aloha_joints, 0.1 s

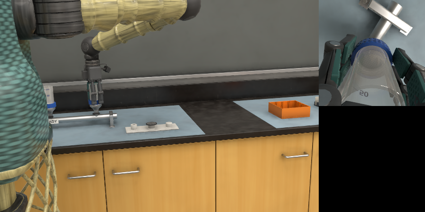R joints 95 49 68 108 87 72 129, 702 -217 1022, 0 0 -100, -94 -35 0, 57. Torso joints 838. Base. Camera -891 -430 1357, 97 -4 -23, -5 -100 -4
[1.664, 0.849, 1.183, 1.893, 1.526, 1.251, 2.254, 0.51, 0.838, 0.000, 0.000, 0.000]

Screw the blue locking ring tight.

[1.663, 0.849, 1.183, 1.894, 1.526, 1.250, 2.254, 0.64, 0.838, 0.000, 0.000, 0.001]
